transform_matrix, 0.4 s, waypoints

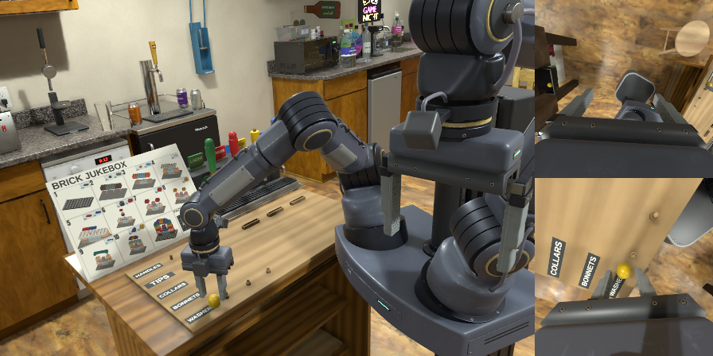R 495 -173 46, 0 0 -100, -78 62 0, 42. L 331 371 428, 0 0 -100, 42 -91 0, 110. Base. Camera 631 677 674, -31 -87 -38, -93 36 -8
right matrix: -0.621 -0.784 -0.001 0.495 -0.784 0.621 -0.002 -0.173 0.003 0.000 -1.000 0.046; gripper: 0.042
left matrix: 0.906 0.424 -0.003 0.331 0.424 -0.906 -0.004 0.371 -0.005 0.003 -1.000 0.428; gripper: 0.110
base: 0.000 0.000 0.000

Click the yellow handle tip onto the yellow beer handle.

right matrix: -0.625 -0.780 0.003 0.495 -0.780 0.625 -0.005 -0.173 0.002 -0.006 -1.000 0.029
left matrix: 0.906 0.424 -0.003 0.331 0.424 -0.906 -0.003 0.371 -0.004 0.002 -1.000 0.428
base: 0.000 0.000 0.001
